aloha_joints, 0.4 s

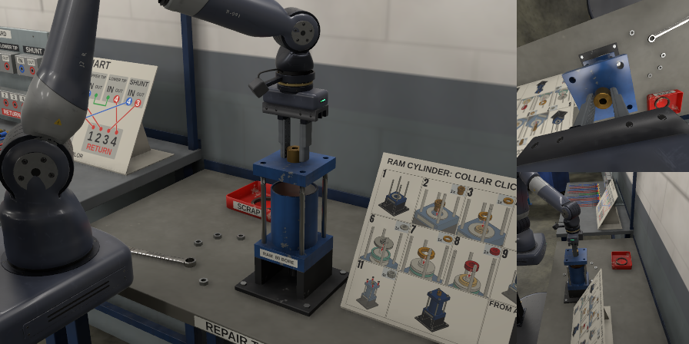R joints 39 28 83 0 69 -39, 406 -283 278, 0 0 -100, 0 100 0, 30. Torso joints 561. Base. Camera -528 -850 665, 77 53 -36, 57 -82 -2
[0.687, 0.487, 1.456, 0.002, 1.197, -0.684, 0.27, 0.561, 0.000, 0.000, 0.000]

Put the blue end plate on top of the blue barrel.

[0.688, 0.497, 1.467, 0.002, 1.176, -0.686, 0.15, 0.561, 0.000, 0.000, 0.000]
